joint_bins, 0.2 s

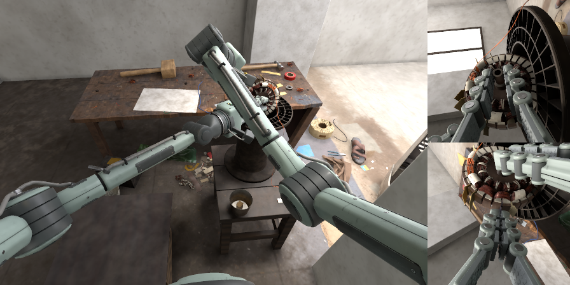R joints 46 -3 -28 77 -24 -98 -7, 740 -147 730, 55 -47 -70, -20 73 -65, 0. L joints 47 9 -67 69 66 -4 77, 697 -201 677, 58 -80 -14, -20 3 -98, 15. Torso joints 230. Camera 148 -8 1091, 70 -7 -71, -9 -100 0

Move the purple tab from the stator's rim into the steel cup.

128 127 128 128 128 127 128 0 128 128 128 128 128 128 128 0 128
